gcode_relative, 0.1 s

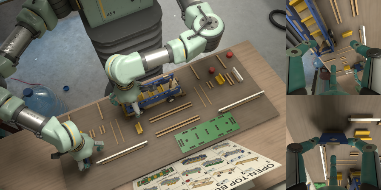R 512 -328 72, 0 0 -100, -86 51 0, 69, tips 0 -48 147, 39 25 146, -29 17 145. L 418 -109 153, 0 -4 -100, 99 11 0, 97, tips 0 57 147, 49 -28 147, -49 -29 147. Base. Camera 781 -131 914, -44 9 -89, 38 92 -9

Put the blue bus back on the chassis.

T1 G91 G1 X0.1 Y-0.3 Z0.4 A0.0 B0.0 C0.0 S52.5
T1 M100 (thumb) 0.0 -2.3 0.5
T1 M100 (index) 3.8 1.1 1.2
T1 M100 (middle) -3.9 2.0 1.2
T2 G91 G1 X8.1 Y8.0 Z-3.2 A0.0 B-0.1 C-4.1 S97.4
